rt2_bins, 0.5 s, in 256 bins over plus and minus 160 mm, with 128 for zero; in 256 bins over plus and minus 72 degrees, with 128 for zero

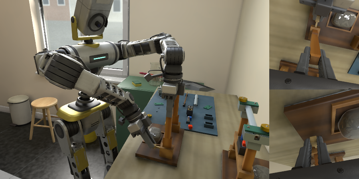R 453 -50 60, 54 18 -82, -31 95 1, 13. L 511 -30 213, 2 0 -100, -31 95 0, 18. Base. Camera 791 -615 532, -57 75 -34, 79 61 2

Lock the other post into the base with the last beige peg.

0 141 133 128 128 128 128 255 128 128 128 128 128 128 255 128 128 128
